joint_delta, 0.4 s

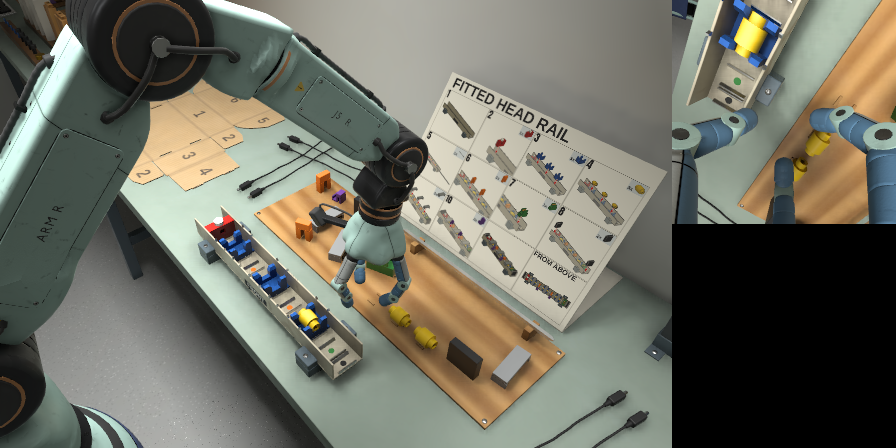R joints 20 28 100 3 53 -9, 417 -166 98, -15 4 -99, 96 -22 -16, 49, tips 0 -33 147, 28 16 146, -28 16 146. Torso joints 252. Base. Camera -44 -484 752, 57 46 -67, 61 -79 -2

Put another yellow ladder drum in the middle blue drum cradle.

R515594401494498483501t500500500i501500500m499500500 B500500500
